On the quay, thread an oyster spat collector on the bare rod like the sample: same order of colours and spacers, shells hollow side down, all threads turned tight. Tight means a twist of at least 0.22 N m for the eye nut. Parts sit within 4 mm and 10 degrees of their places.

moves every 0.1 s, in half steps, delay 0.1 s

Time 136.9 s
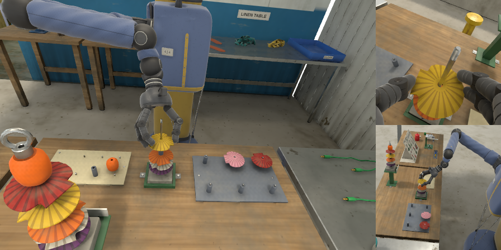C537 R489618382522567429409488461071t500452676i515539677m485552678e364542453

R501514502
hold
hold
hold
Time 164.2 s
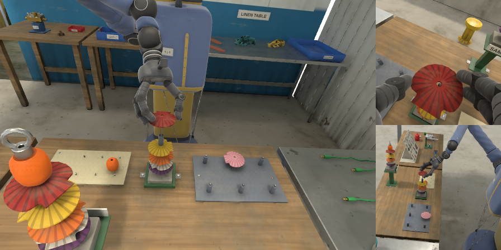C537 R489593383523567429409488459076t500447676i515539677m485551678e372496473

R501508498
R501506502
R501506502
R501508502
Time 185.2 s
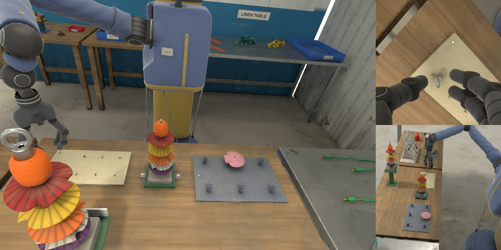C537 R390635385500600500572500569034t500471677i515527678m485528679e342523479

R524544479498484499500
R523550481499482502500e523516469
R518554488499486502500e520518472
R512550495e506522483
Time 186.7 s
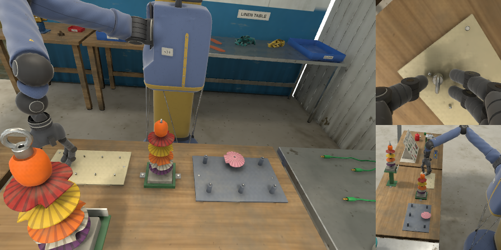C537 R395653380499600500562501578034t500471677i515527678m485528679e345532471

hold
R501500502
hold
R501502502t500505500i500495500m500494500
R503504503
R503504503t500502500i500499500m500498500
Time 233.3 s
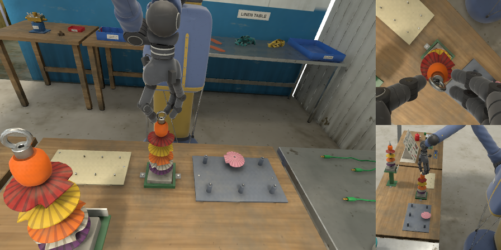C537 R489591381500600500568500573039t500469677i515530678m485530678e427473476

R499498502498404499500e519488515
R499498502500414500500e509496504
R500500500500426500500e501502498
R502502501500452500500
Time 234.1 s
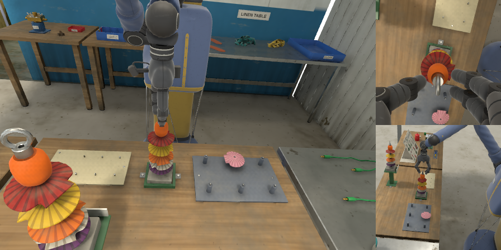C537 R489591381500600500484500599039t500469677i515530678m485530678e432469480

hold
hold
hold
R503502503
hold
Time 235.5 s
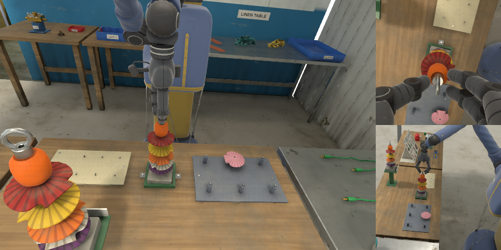C537 R489590381500600500482500598024t500476677i515523678m485523678e428471477

R501500502t500505500i500495500m500495500
Rt500505500i500495500m500495500
Rt500505500i500494500m500495500
Rt500501500i500494500m500495500
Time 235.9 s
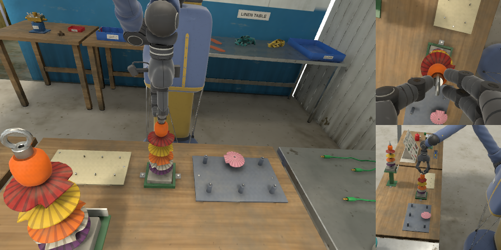C537 R489590381500600500481500598013t500482677i515517678m485517678e427472477

R503502503500502500500i500494500m500495500
R503502503500516500500i500494500m500495500e484518481
R503500503500534500500i500494500m500494500e474526473
R501500502500554500500t500505499i500498499m500497499
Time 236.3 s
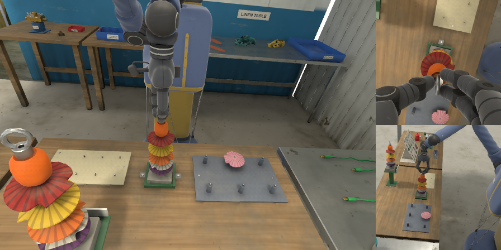C537 R489590381500600500486500599007t500483677i515511679m485512679e426473476

R503502503499574502500t500507497i500497497m500495497
R503502503501590502500t500509497i500496497m500493496
R504502501502602501500t500508497
R504502501500606500500t500507498i500495499m500491497e478534472
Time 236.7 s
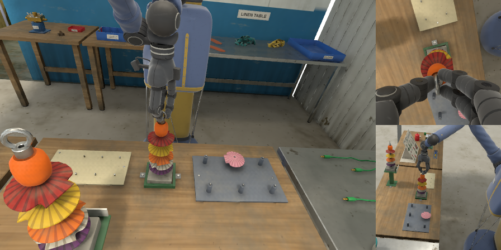C537 R489590382500600500537500593002t500486676i515508677m485512679e420479471

R504502501500604500500i500494498
R506502502500602500500t500506498i500493497m500490496
R504502499500604500500e486532474
R504502499500604500500t500506498i500492497m500489496
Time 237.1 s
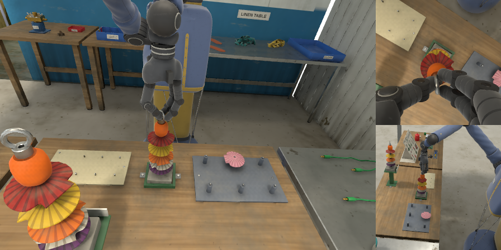C537 R489590382500600500587500549000t500489675i515508677m485511679e415486465

R504502501500604500500t500507497i500491496e490530477
R502502501500602500500
R502502499500602500500t500509496i500491496m500489495
R502502499500600500500e490528481
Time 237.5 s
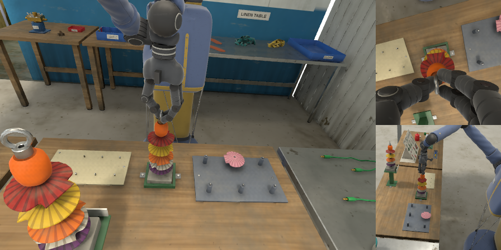C537 R490590381500600500594500465000t500489675i515507677m485511679e412492460

R502502501500600500500
R502502501500596500500e498510493
R502502501498588499500e511478515
R501502502498568499500e517464523
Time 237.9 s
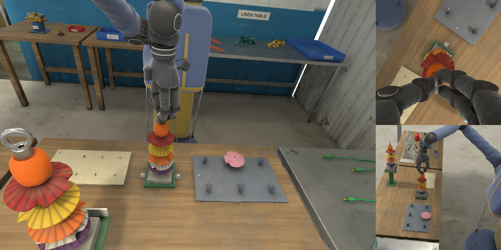C537 R489590381500600501545501411000t500489675i515507677m485510678e411496457

R501502502500534500500
hold
R502502501498500499500
R503502503
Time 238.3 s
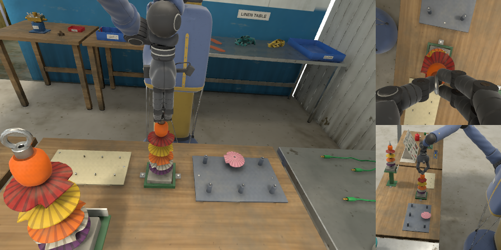C537 R489590381500600501516501401000t500489675i515507677m485510678e413492460

hold
R501500502500500500500
hold
hold
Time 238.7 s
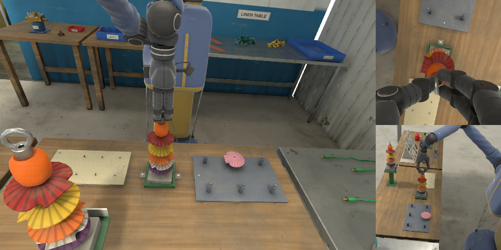C537 R489590381500600501515501401000t500489675i515507677m485510678e413492460

hold
R503500503t500506498i500494497m500493497
R503502503498494501500t500501499i500499499m500498499
R503502503498486501500t500499500i500501500m500501500
R503502503500476500500t500497500i500502500m500503500
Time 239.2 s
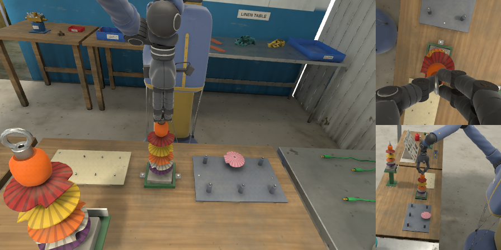C537 R489590381500600500517500401000t500488675i515507677m485510678e413492460

R503502503500462500500t500496500i500503500m500504500
R503502503500450500500t500493501i500507500m500507500e510486509
R503502503500436500500t500482502i500518500m500514500
R501502504500424500500t500476502i500521500m500515500
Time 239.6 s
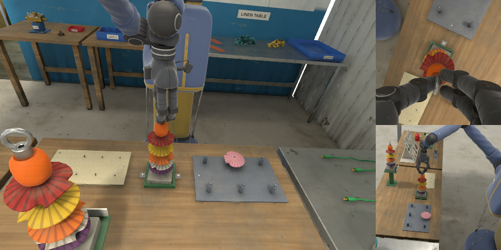C537 R490590381500600500542500409005t500486674i515512678m485514678e414490462

R501502504500412500500t500482501i500515500m500512500e515474520
R503498505498404499500t500496500i500506500
R503498505498398499500t500503500e523470524
R499500504500398500500
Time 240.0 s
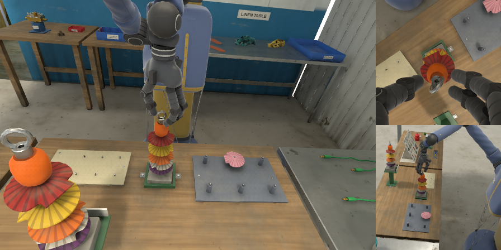C537 R490591381500600500588500452042t500464676i515530678m485529678e417484466

R499500504500402500500e525472523
R501500504500402500500t500501500
R501500504500400500500
R499500502500400500500e528472526
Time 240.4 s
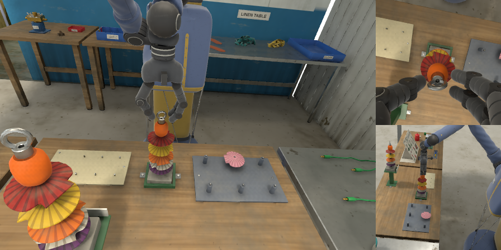C537 R490591381500600500597500525039t500469676i515530678m485530678e422478471

R499500502500402500500
R501498504498402499500
R499500504498402499500e530476526
R499498502500406500500e526482519
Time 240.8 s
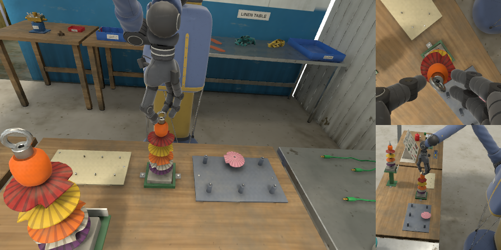C537 R489591382500600500554500584038t500469676i515530678m485530678e428472477

R502500501500412500500e511494505
R500502500500424500500e501502498
R499500502500452500500
hold
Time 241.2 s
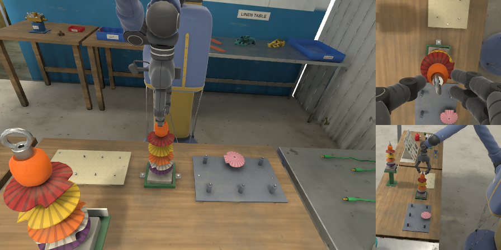C537 R489591381500600500492500600038t500469676i515530678m485530678e432470479

hold
hold
Rt500503500i500498500m500496499e490508491
R500500500t500505500i500496500m500494499
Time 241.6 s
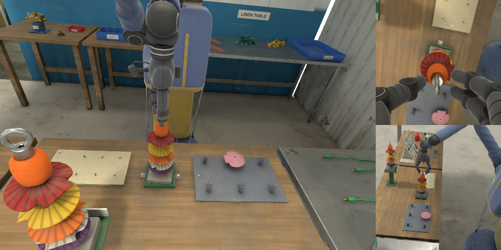C537 R489591381500600500484500599038t500469676i515530678m485530678e432469480

R498500499500496500500m500495500e488508491
R500500500500488500500t500504500i500496500m500496500e490508491
R498500499500484500500t500504500i500496500m500496500
R500500500500484500500t500504500m500495500e493506494
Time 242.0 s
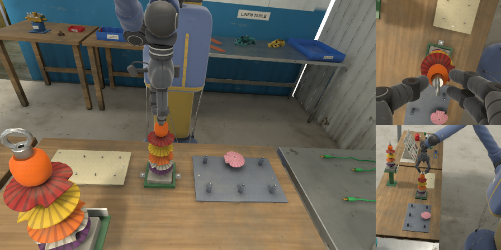C537 R488591381500600500480500598029t500474676i515526678m485524678e429471478

R501498502500490500500t500504500i500496500
Rt500504500i500496500m500496500
Rt500504500m500495500
Rt500504500i500496500
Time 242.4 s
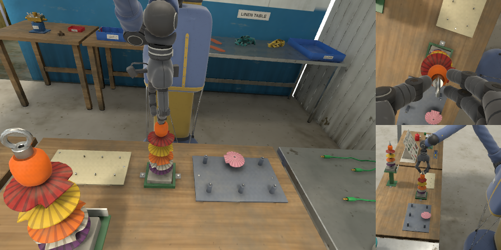C537 R488590381500600500473500596020t500478676i515521678m485520678e428471477

Rt500504500i500496500m500496500
R501500502498502499500t500504500m500495500
R501500502498516499500t500504500i500496500e478518482
R501500502500534500500t500504500i500496500m500495500e460536463
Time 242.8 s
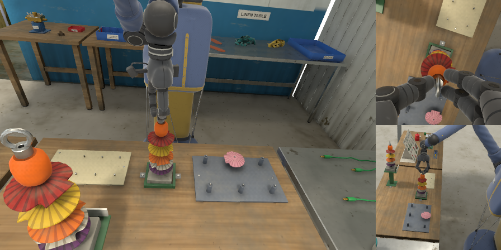C537 R488590381500600500473500596011t500483676i515518678m485515678e428471477

R503502503500556500500t500504500m500499500e446558447
R505502505500572500500t500499500i500496500m500500499e446564445
R505502505502584501500i500496500m500499499
R505500505502588501500
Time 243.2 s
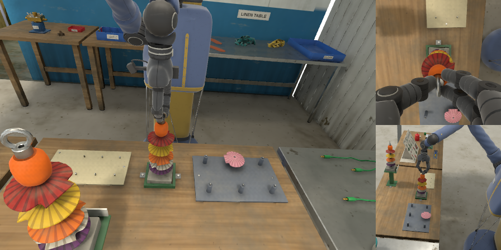C537 R488590381501600499511500599005t500486677i515513678m485515679e416482468

R507500506499582502500i500496500m500498499
R505500503499570502500i500496500e501510490
R503500503500556500500i500501500
R503500503500544500500t500510496i500495497m500490496
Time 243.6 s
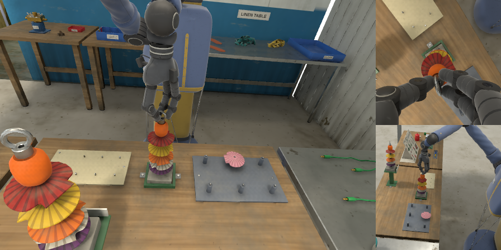C537 R488590382500600499561500579007t500484677i515510678m485516679e413487464

R501502502502538501500t500519491i500489494m500483493
R503500503502536501500t500524488i500484492m500478491
R503500503500536500500t500520490i500484493m500481492e499508496
R503498503498536499500i500483492m500484493
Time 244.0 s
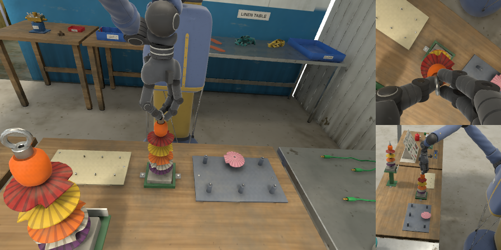C537 R489591382500600500585500552000t500490674i515507676m485511677e412489462

R503498503500536500500
R503500503500536500500i500484492e502500499
R505500503500536500500e509488506
R505500503500536500500
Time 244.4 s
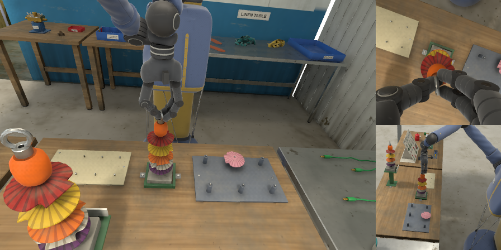C537 R489591382500600500596500527000t500489674i515507676m485511677e412490462

R504500501500536500500
R502500501499536498500e493508494
R501498502499536498500e498498501
R501498504500538500500e507490506
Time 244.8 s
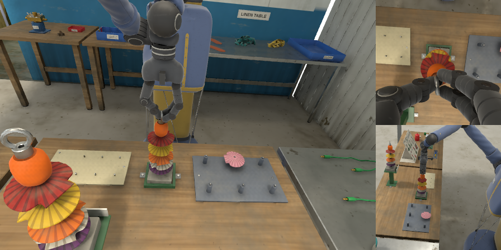C537 R489591382500600500600500501000t500489674i515507676m485511677e412490462

R503500503500538500500
R506500502500536500500
R502498501500536500500e495510495
R504498501498538499500
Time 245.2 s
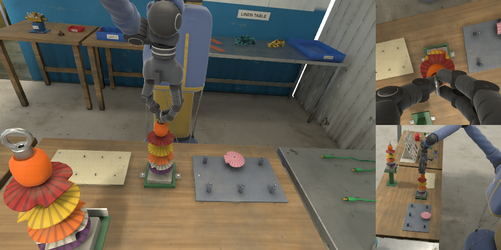C537 R490591382500600500596500474000t500489674i515507676m485511677e413489462

R503498503498536499500e501498502
R503498503500536500500e508490508
R503498503500538500500
R504500501500538500500e497506495
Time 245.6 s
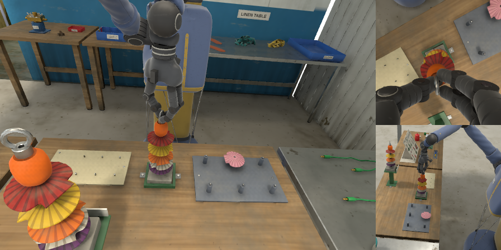C537 R490591382500600500586500449000t500489674i515506676m485511677e414489462

R502500501500538500500
R504500501498536499500e502498501
R504500501498536499500e506490508
R503498503500536500500
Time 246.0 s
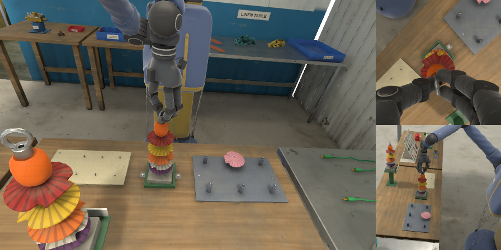C537 R490591381500600500569500427000t500489674i515506676m485512677e414490462

R504500501500528500500
R502500501500518500500
R503500503498514499500t500517492m500482492
R503500503498514499500
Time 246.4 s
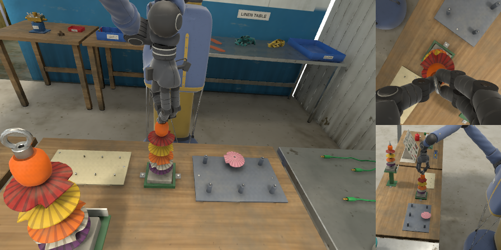C537 R490590381500600500553500415000t500489674i515505676m485512678e414490462

R501500502500514500500e502502499
R503500503500514500500
R503500503500514500500
R501500502500514500500
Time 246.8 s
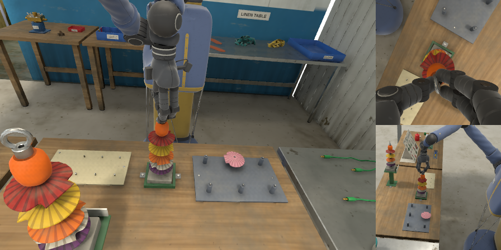C537 R490590381500600500545500410000t500489674i515505676m485512678e414490462

R502500501500514500500
R502500501498514499500e502500499
R504500501498512501500
R503500503499514502500e507494504
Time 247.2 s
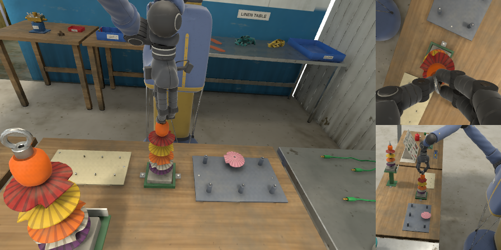C537 R490590381501600500536500407000t500489675i515504675m485512678e413491461

R503500503500514500500
R501500502500514500500
R501500502500514500500
R501500502499514502500
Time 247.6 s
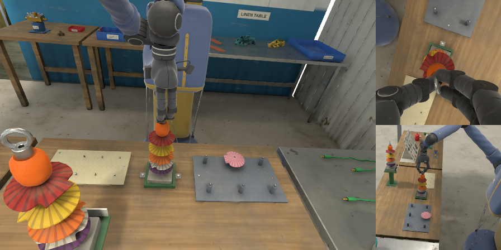C537 R490590381501600500528500404000t500489675i515504675m485513678e414490461

R501500502499514502500
R504500501498514499500
R504500501498514499500
R501500502499514502500
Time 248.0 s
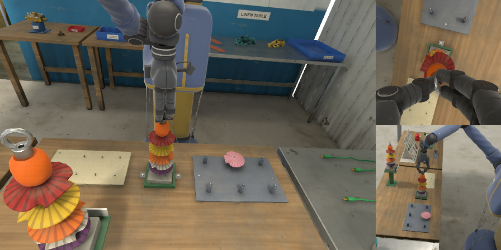C537 R490590381501600500519500402000t500489674i515504676m485513678e413491461

R503500503499514502500m500481491
R503500503500514500500
R501500502500514500500
R502500501499514502500
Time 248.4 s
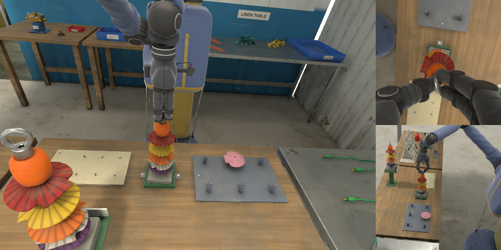C537 R490590381501600500510500401000t500489674i515504676m485513678e412492460

R504500501499514502500
R504500501499514502500
R501500502500496500500
hold
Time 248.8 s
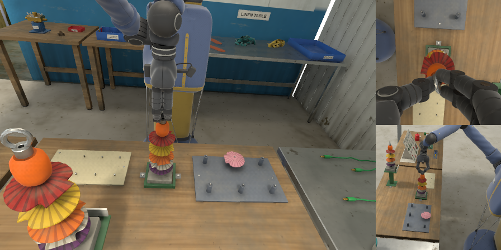C537 R490590381501600500502500400000t500489675i515504675m485513678e412493459

hold
hold
hold
R501500502499508502500e505494503
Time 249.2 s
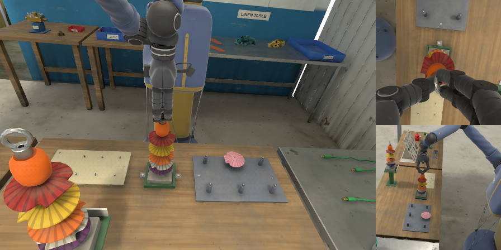C537 R490590381501600501506501400000t500489675i515505676m485512678e412493460

R501500502499514502500e509490506
R501500502500518500500e509490506
R501500502500518500500
R502500501499514502500
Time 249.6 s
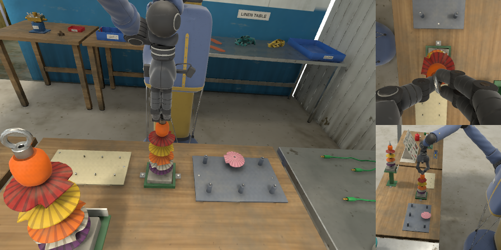C537 R490590381501600501497501400000t500489675i515504676m485513678e413491461

R501500502500494500500
hold
R501500502
hold
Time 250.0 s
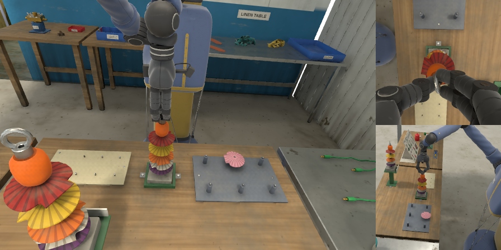C537 R490590381502600501499501400000t500489675i515505676m485512677e412491461

hold
Rt500516493i500485492m500481491
Rt500508497i500492496m500490496
R503500503499500502500t500500499i500499500m500499500
R503500503499494502500t500498500i500502500m500501500
R503500503500484500500t500497500i500503500m500503500
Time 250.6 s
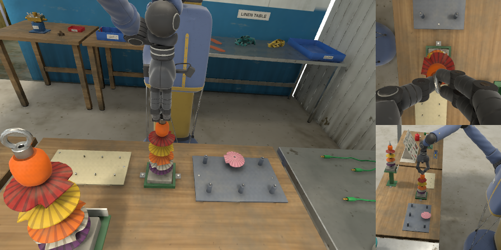C537 R490590381502600501499501400000t500489675i515505676m485513678e413491461

R501500504500470500500t500496500i500504499m500504499
R501502504498458499500t500491501i500512501m500508500
R503500505498444499500t500480501i500520501m500514500e512482511
R503500505500430500500t500481502i500520502
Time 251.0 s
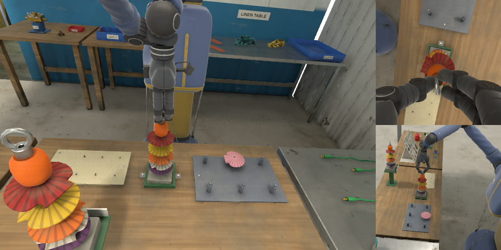C537 R490590381501600501520500402007t500484675i515510676m485517677e413490462

R503500505500418500500t500490501i500513501
R501500504498408499500e519472522
R499500504498402499500t500502500
R498498506498400499500e522468526
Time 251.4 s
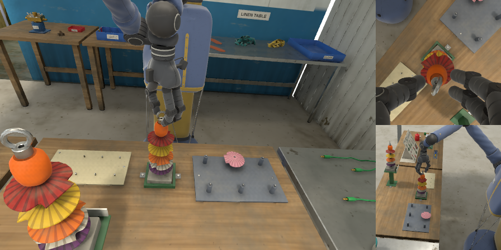C537 R490591381501600501572500431039t500468677i515529678m485529678e417484466

R499500504498400499500
R501500504498402499500
R499500504498400499500e526472525
R497500503498400499500
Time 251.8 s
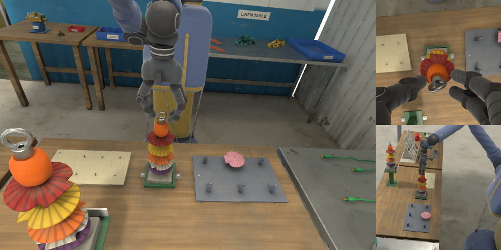C537 R490590382501600501599499489038t500469677i515529678m485529678e421478471

R499498504499400498500e530472526
R499500502501402498500
R498500499498402499500
R500500500498404499500e519488513
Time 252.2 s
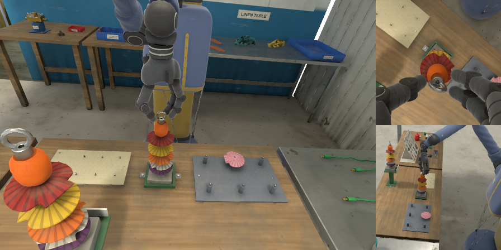C537 R489590382501600501575498567038t500469677i515529678m485529678e428472477

R499498502498408499500e507496504
R500500500498416499500e501502498
R502500501498438499500
R501500502500470500500
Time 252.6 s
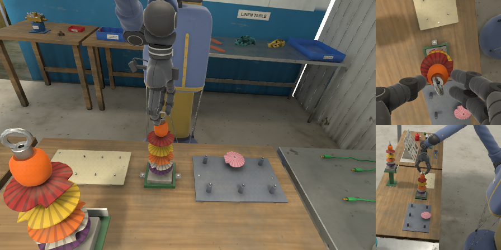C537 R488590381501600501522499597038t500469677i515529678m485529678e430470479

hold
R501500502500500500500
hold
R502500501t500505500i500496500m500496500e492508492
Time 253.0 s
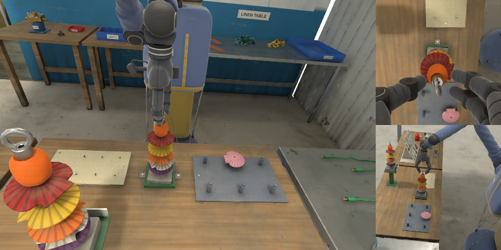C537 R488590381501600501502499600038t500469677i515529678m485529678e431469480

R502502501500502500500e487512486
R502502501500496500500t500505500m500496500e489510487
R502500501498482499500t500505500i500496500m500496500e490510489
R502498501498472499500t500505500i500496500m500496500e490510489
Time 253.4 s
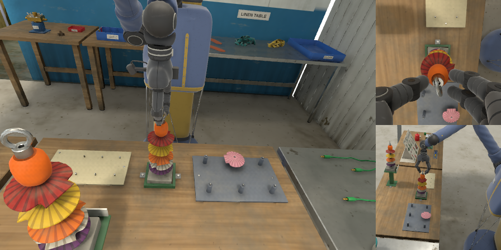C537 R488591381501600501501499600030t500474676i515526678m485526678e429471478

R499500502499468502500t500505500m500496500e491512487
R500500500499468502500t500505500i500496500m500496500e493510488
R502502501500468500500t500505500i500496500m500496500e492510490
R501500502500472500500t500505500m500496500e494510492
